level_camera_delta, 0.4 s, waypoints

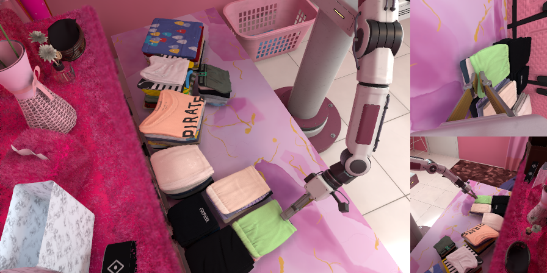R 237 954 283, -64 68 -36, -59 -73 -34, 7. Camera 1019, -3 85 53, 100 4 0

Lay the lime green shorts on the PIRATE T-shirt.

R452346471498500504501
